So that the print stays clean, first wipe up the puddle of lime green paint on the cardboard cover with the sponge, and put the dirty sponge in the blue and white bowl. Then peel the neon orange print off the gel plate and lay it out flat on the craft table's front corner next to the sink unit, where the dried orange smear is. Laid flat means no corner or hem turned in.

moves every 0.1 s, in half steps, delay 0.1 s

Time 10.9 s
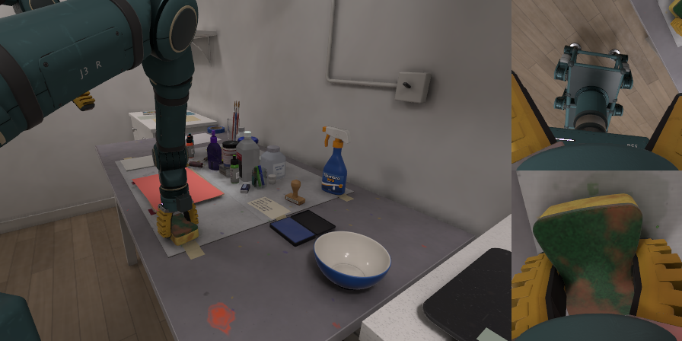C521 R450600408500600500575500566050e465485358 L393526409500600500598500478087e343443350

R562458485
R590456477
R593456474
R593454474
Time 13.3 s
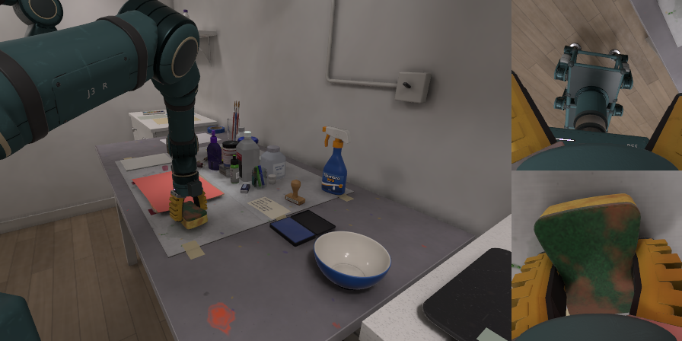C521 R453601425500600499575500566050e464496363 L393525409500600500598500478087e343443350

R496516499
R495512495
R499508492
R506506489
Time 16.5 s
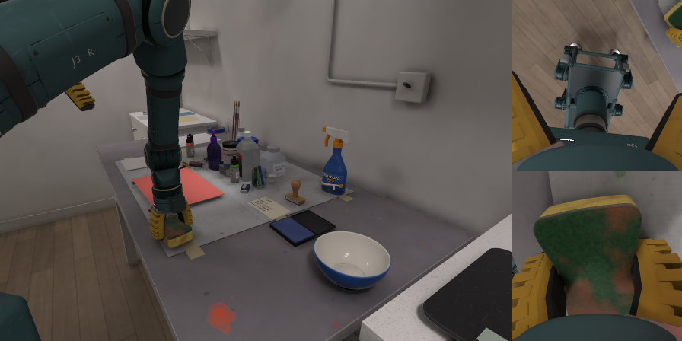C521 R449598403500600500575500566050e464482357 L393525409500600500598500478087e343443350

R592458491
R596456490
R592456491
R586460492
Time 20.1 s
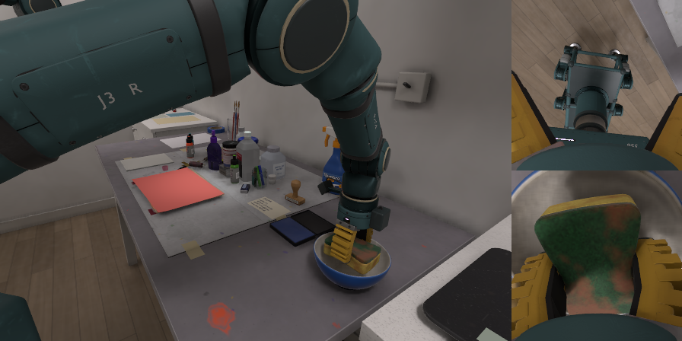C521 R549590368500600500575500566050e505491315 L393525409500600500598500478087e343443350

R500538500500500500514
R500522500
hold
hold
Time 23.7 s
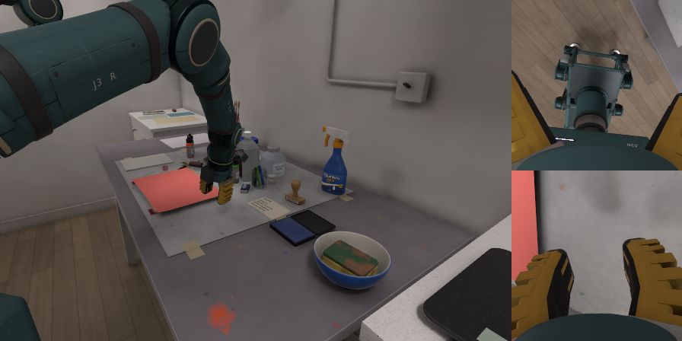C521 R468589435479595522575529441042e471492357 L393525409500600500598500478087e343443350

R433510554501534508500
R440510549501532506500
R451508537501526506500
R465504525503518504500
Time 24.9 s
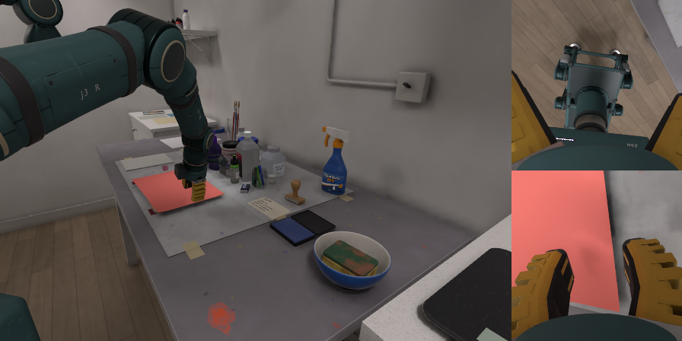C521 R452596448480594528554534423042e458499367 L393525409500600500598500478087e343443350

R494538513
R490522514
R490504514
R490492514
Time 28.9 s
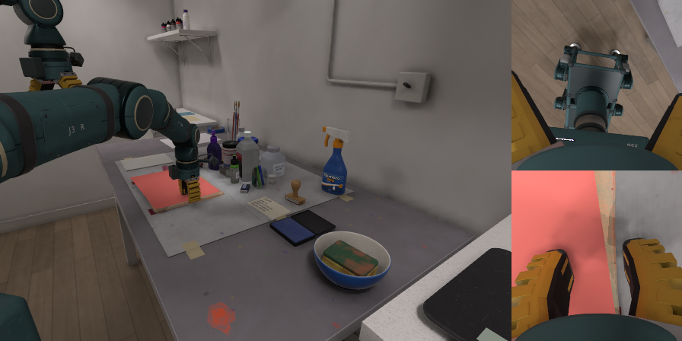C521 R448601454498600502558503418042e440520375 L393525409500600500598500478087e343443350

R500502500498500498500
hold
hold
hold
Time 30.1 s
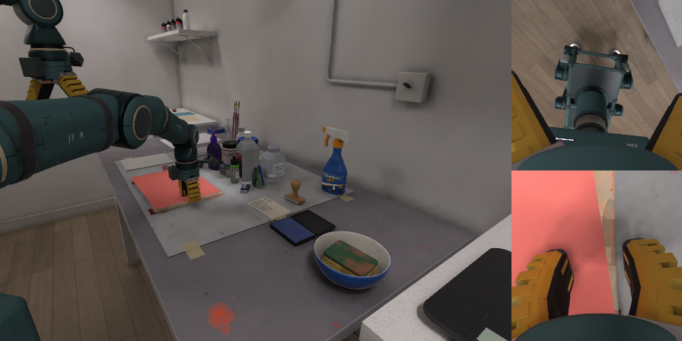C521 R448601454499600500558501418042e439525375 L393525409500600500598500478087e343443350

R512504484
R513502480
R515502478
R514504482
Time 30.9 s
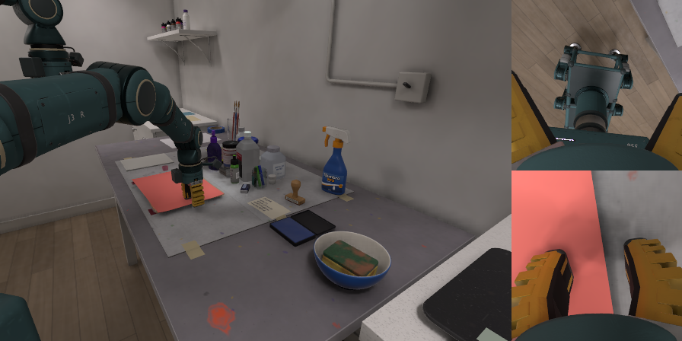C521 R452601449499600500558501418043e443514374 L393525409500600500598500478087e343443350

hold
R500502498509500507500
R500502498520500513500
R500504500527500516500
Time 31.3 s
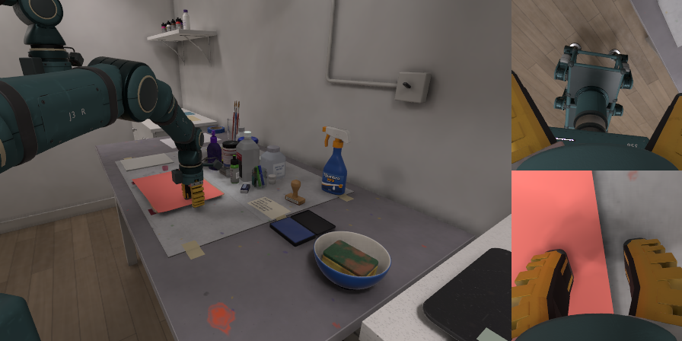C521 R452602448496600505557506418042e444512374 L393525409500600500598500478087e343443350

R497504505525500517500
R495502507516500512500
R494500511
R490502516
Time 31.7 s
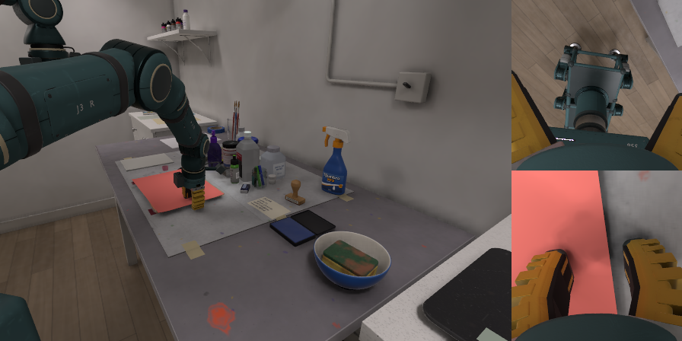C521 R452602449486597519556524421043e451506371 L393525409500600500598500478087e343443350

R488500516
R490496514505500503500
R495490509511500506500
R497482507514500510500
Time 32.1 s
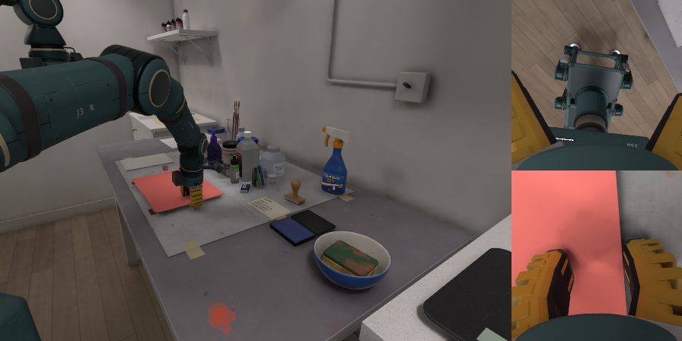C521 R450601452484596523555528421042e451508371 L393525409500600500598500478087e343443350

R495478507516500512500
R495478507518500514500
R495478507522500515500
R497478507525500517500
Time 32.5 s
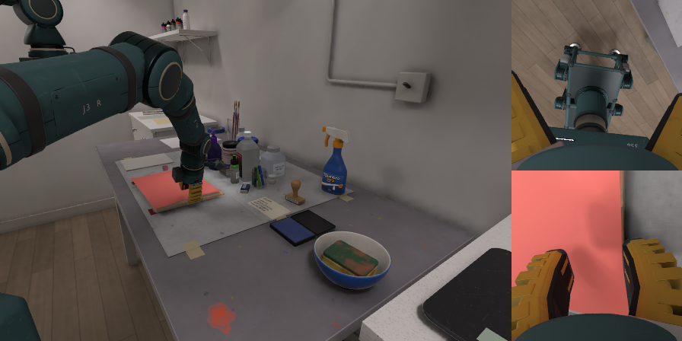C521 R448597454475590535552543426042e459504368 L393525409500600500598500478087e343443350

R495480509527500518500
R493484509529500522500
R493486509529500522500
R495488509529500522500
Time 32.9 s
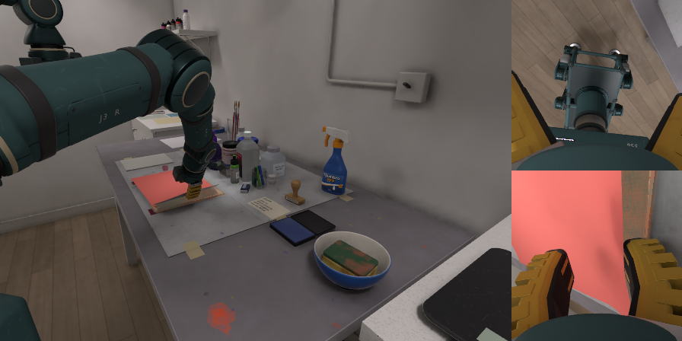C521 R447593455464578551545562436042e468505363 L393525409500600500598500478087e343443350

R493490509529500520500
R497494507518500512500
hold
hold
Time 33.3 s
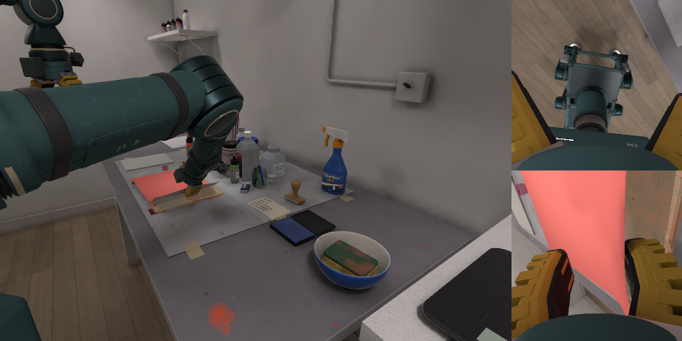C521 R446591457457565562538576447042e480514357 L394525409500600500598500478087e343443350

hold
hold
hold
R500500500500500500460
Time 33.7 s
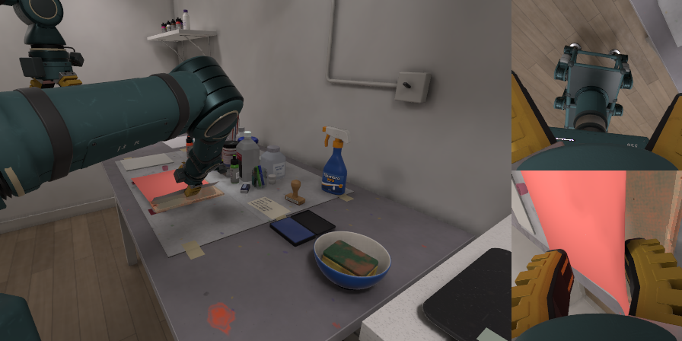C521 R446591457456565562537576447042e480514357 L394525409500600500598500478087e343443350

R500500500500500500460
R500500500500500500460
hold
hold
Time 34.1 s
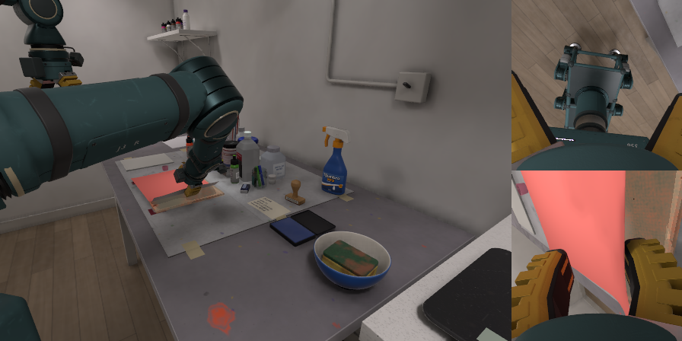C521 R446591457456565562537576447040e480514357 L393525409500600500598500478087e343443350

R500500500500500500467
hold
hold
hold
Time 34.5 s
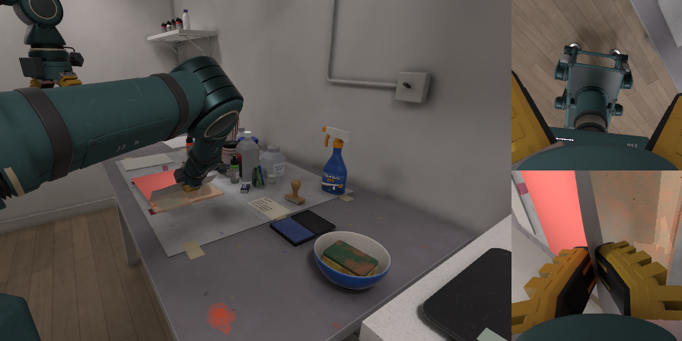C521 R446591457456565562537576447000e480514357 L393525409500600500598500478087e343443350

R500492500498500498500
R500476498491500493500
R502458498482500488500
R502444498478500485500
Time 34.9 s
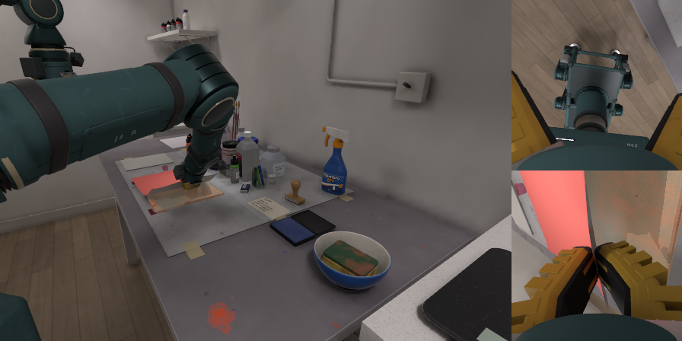C521 R446587457459571558541571442000e476505359 L394525409500600500598500478087e343443350

R502438498475500483500
R504436497475500481500
R505430493473500482500
R508420487473500482500
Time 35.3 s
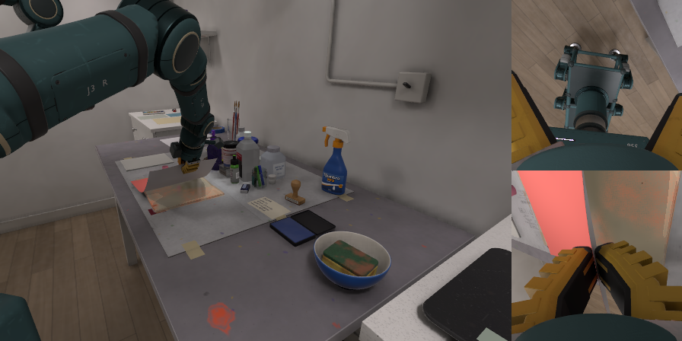C521 R447573456469585544549553431000e462489361 L393525409500600500598500478087e343443350

R514410482473500482500
R519406475475500483500
R522404469480500485500
R525406462480500485500
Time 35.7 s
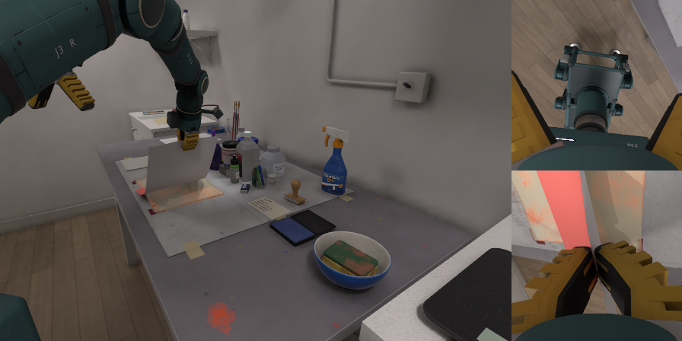C521 R450555451479593530554536424000e455479360 L393525409500600500598500478087e343443350

R530410455480500487500
R537414448482500488500
R539426438487500492500
R538438428489500494500
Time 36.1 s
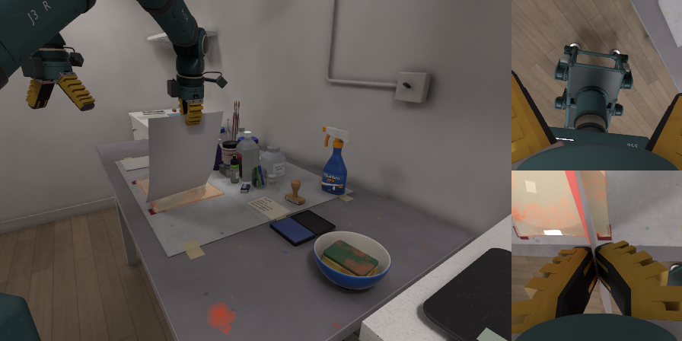C521 R458534439489598517556520420000e452465350 L393525409500600500598500478087e343443350

R532454414491502493500
R522476402493504495500
R514492399496504499500
R512498401496504501500
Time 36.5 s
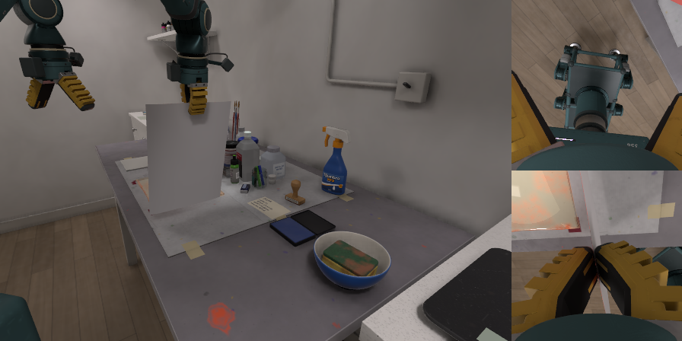C521 R463528422493599513555515418000e454454339 L393525409500600500598500478087e343443350

R508500418
R505502439498502498500
R501502465
R500500488
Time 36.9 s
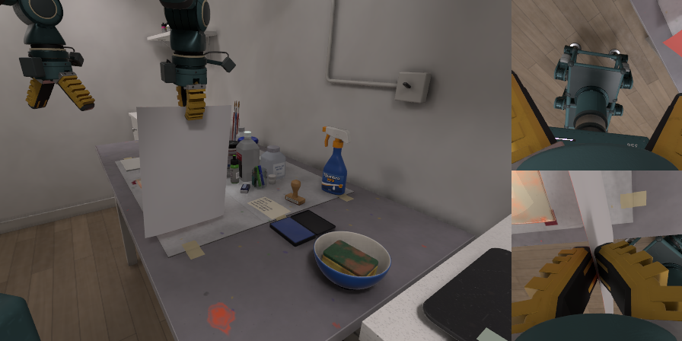C521 R465527406493599512553514416000e456446324 L393525409500600500598500478087e343443350

hold
hold
hold
hold
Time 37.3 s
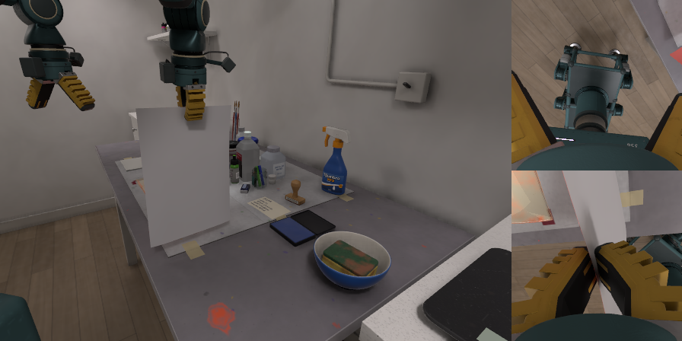C521 R465527405493599512553513416000e456445323 L393525409500600500598500478087e343443350

hold
hold
hold
hold
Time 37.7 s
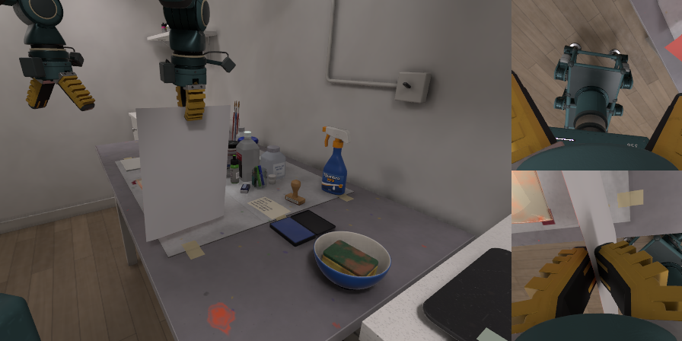C521 R465527405493599511553513416000e456445323 L393525409500600500598500478087e343443350

hold
hold
hold
hold
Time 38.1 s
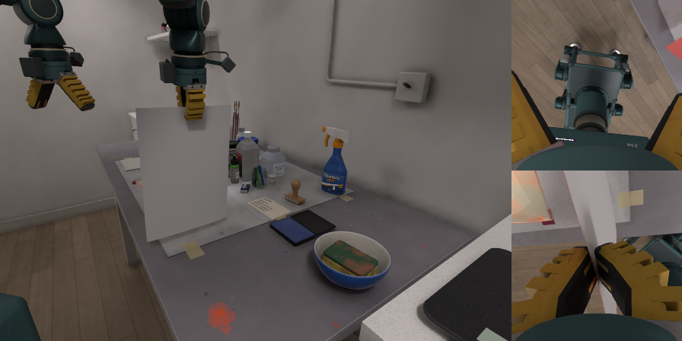C521 R465527405493599511553513416000e456445323 L393525409500600500598500478087e343443350

hold
hold
hold
hold
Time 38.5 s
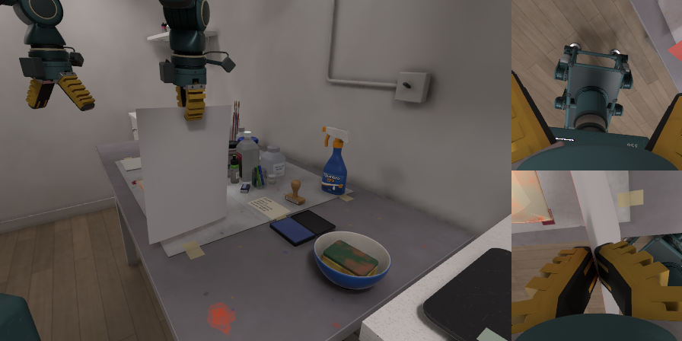C521 R465527405493599511553513416000e456445323 L393525409500600500598500478087e343443350

hold
hold
hold
hold
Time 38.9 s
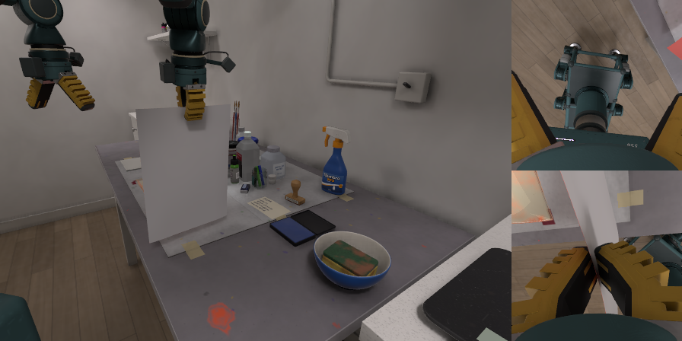C521 R465527405493599511553513416000e456445323 L393525409500600500598500478087e343443350

hold
hold
hold
hold
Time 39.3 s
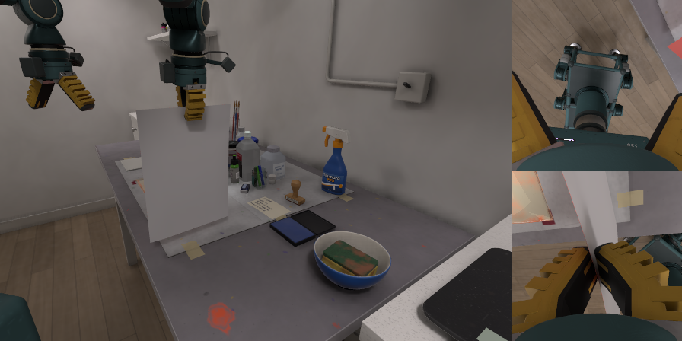C521 R465527405493599512553513416000e456445323 L393525409500600500598500478087e343443350

hold
R512508484
R527518466
R541530446500500502500
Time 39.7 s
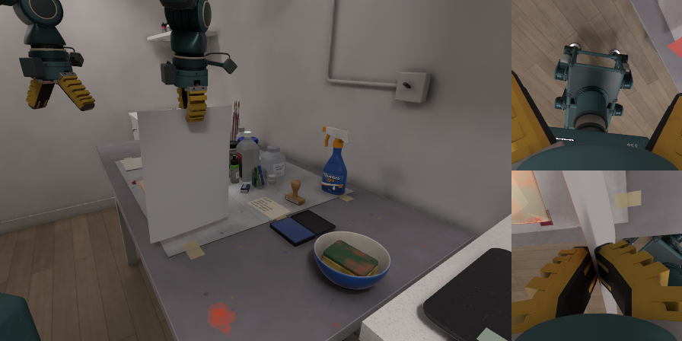C521 R468529402493599512553513416000e457445321 L393525409500600500598500478087e343443350

R549540432502500502500
R552548426505500503500
R551552422507500503500
R548554424507500505500
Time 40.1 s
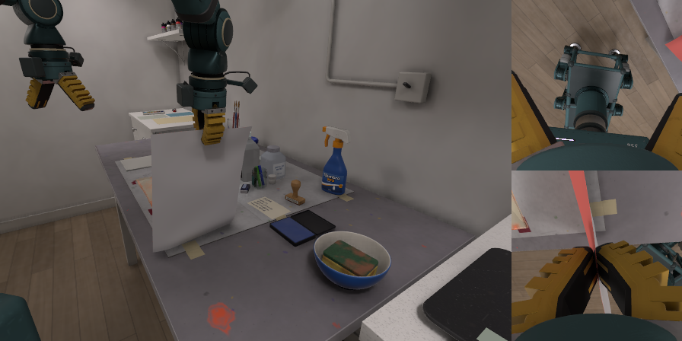C521 R478539387491599515553517417000e462444312 L393525409500600500598500478087e343443350

R548560424507500505500
R544562429509500507500
R542566431511500506500
R542570431513500508500
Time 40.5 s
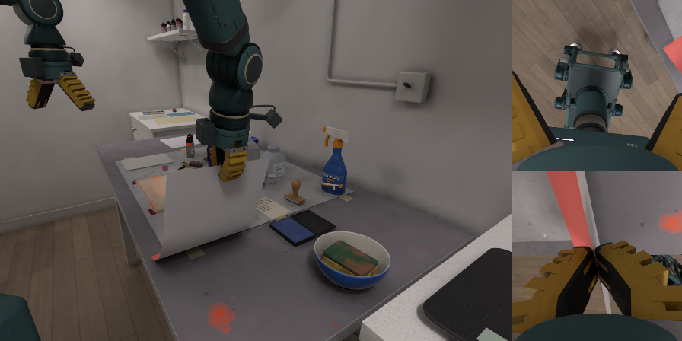C521 R487551373487597520552524418000e467445308 L393525409500600500598500478087e343443350

R541572433516500510500
R539574438520500511500
R538576440522500513500e562544485
R537578438524500515500e568554482
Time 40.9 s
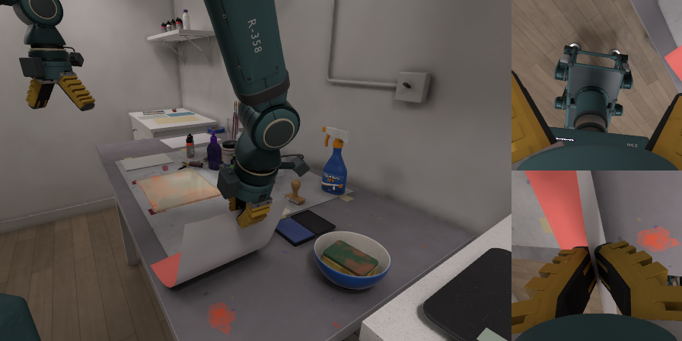C521 R497569357478591535548541422000e481453303 L393525409500600500598500478087e343443350

R536572444526498514500
R533568449527498516500
R530562453527500516500
R523546464524500513500
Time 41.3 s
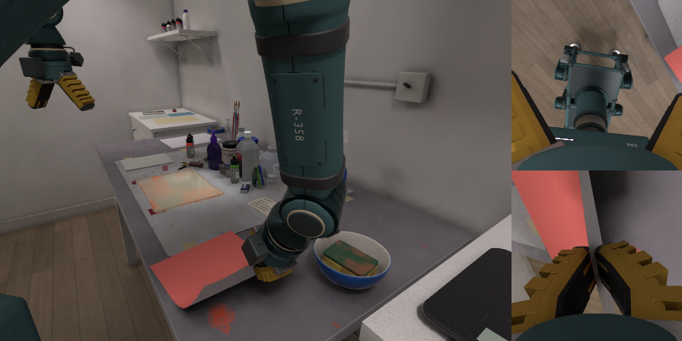C521 R504584346467580551542561432000e497468296 L394525409500600500598500478087e343443349

R515530478518500510532
R506516489509500505500
hold
hold
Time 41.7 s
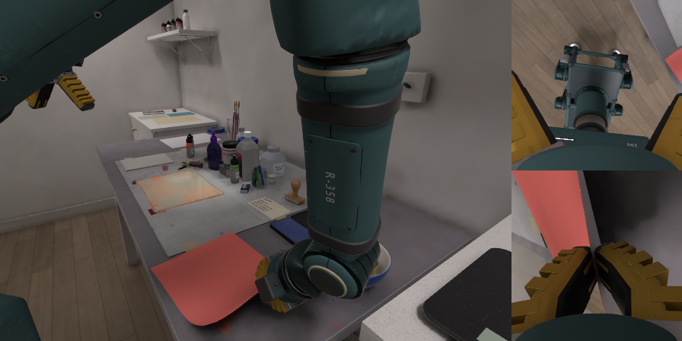C521 R506588343464574557539568438000e502474292 L394525409500600500598500478087e343443349

hold
hold
hold
hold
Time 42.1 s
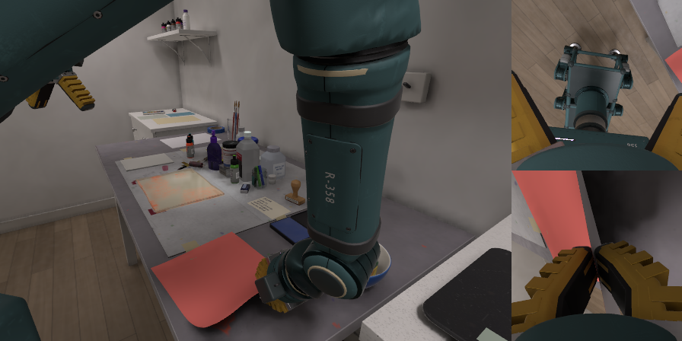C521 R506588343464574557539568438007e502474292 L394525409500600500598500478087e343443349

hold
hold
hold
hold
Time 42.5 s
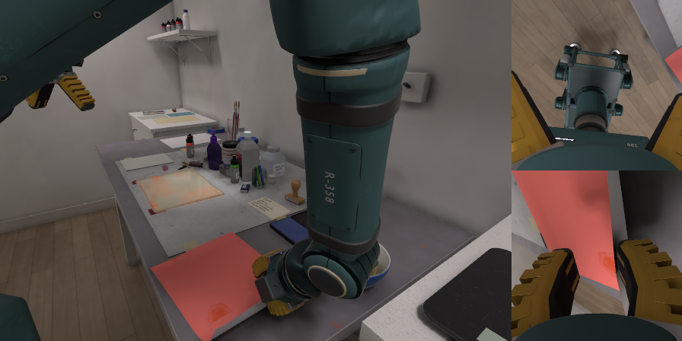C521 R506588343464574557539568438034e502474292 L393525409500600500598500478087e343443349

R503508493493500497500
R508514487487500492500
R513518480482500488500
R513520478480500487500
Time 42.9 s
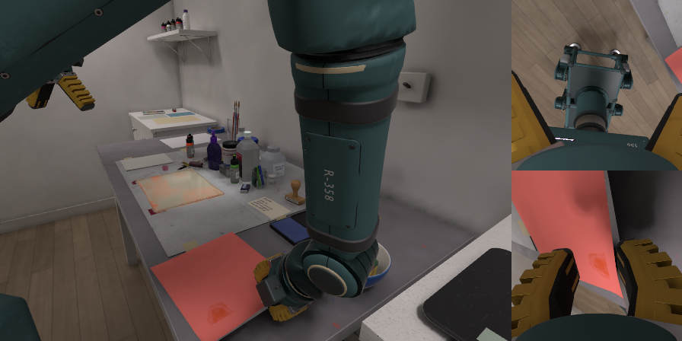C521 R508591340468580551542560432034e501473294 L393525409500600500598500478087e343443349

R515522478478500485500
R515522478478500487500
R515520478478500487500
R515518478478500487500
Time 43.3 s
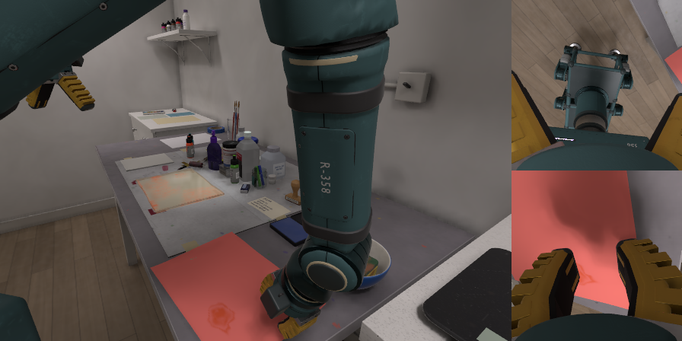C521 R511596335477590537548544424034e500472299 L393525409500600500598500478087e343443349

R513514476478500485500
R515510476478500485500
R515506476478500487500
R515496476478500487500
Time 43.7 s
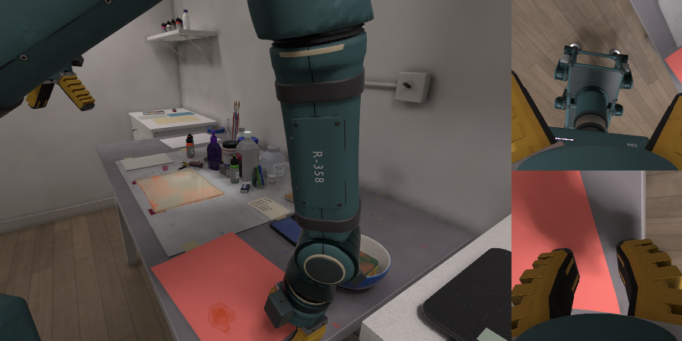C521 R514598330486597522551526418034e497471306 L393525409500600500598500478087e343443349

R510462484482500488500
R504422497486500490540
R492398511487500492540
R483394523487500494540e413424513
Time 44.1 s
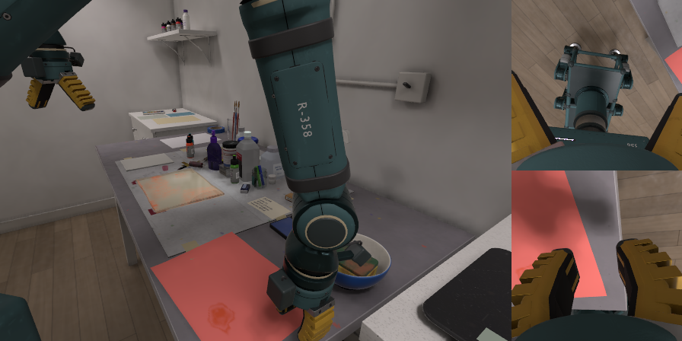C521 R515584329494599511553513416034e484459312 L393525409500600500598500478087e343443349

R480400531485500492540e420432493
R481410533485500492540e435446481
R484430527489500494533
R488452518491500495500
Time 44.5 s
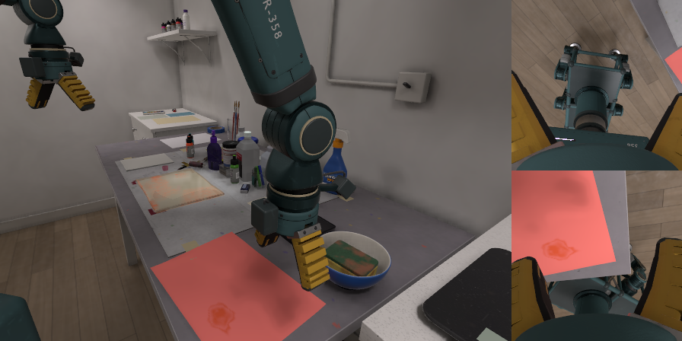C521 R511565335500600502553502415086e470447309 L393525409500600500598500478087e343443350

R494474511
hold
hold
hold
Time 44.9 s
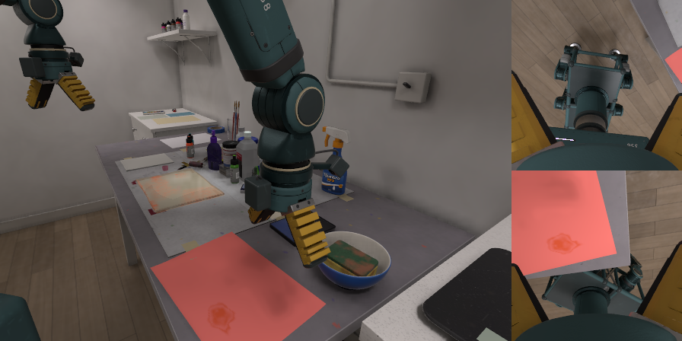C521 R510561336501600500553499415087e467445308 L393525409500600500598500478087e343443350

hold
hold
hold
hold
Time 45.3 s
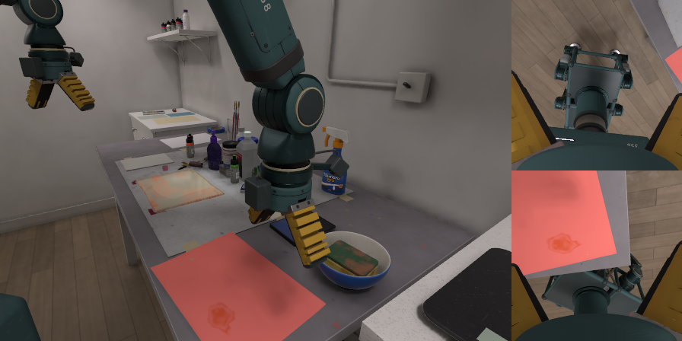C521 R510562336501600500553499415087e468445308 L393525409500600500598500478087e343443350

hold
hold
hold
hold
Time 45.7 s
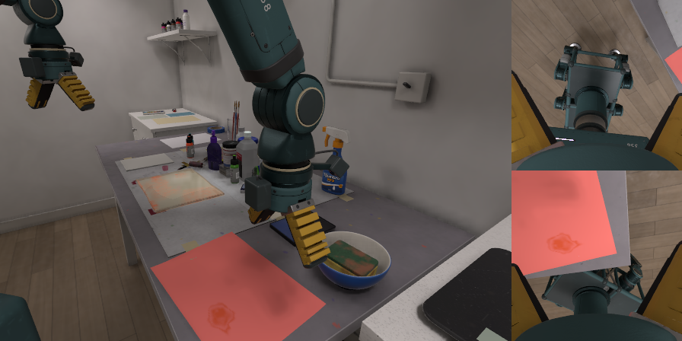C521 R510562336501600500553499415087e468445308 L393525409500600500598500478087e343443350

hold
hold
hold
hold
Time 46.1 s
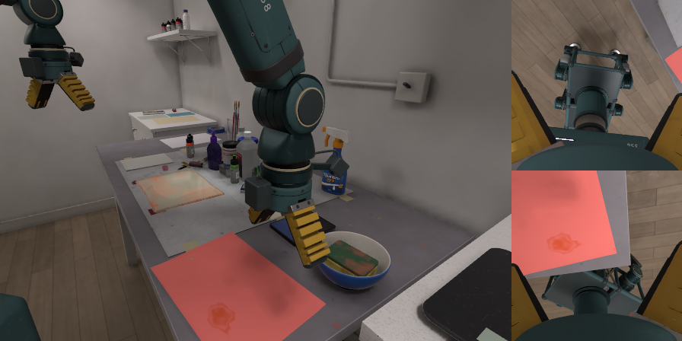C521 R510562336501600500553499415087e468445308 L393525409500600500598500478087e343443350

done
